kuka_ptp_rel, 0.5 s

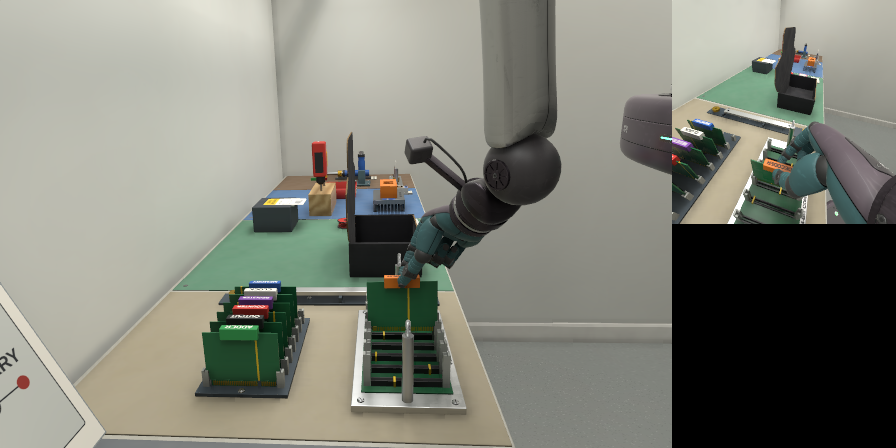R joints -23 59 2 125 74 -51 49, 432 7 129, 51 1 -86, 5 -100 2, 1, tips 16 35 124, 16 57 125, 6 45 63, -10 43 56, -22 41 51. Torso joints 905. Base. Camera 410 644 385, 18 -95 -27, -98 -17 -3

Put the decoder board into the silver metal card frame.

PTP_REL {A1 -0.05, A2 1.88, A3 -0.05, A4 -0.91, A5 -0.79, A6 -0.27, A7 1.18}
GRIP(0.3)
SET_thumb({thumb_x 2.4, thumb_y 19.4, thumb_z -11.2})
SET_index({index_x 4.2, index_y -18.4, index_z -11.7})
SET_middle({middle_x 0.0, middle_y 0.0, middle_z 1.2})
SET_ring({ring_x 0.2, ring_y 0.2, ring_z 1.0})
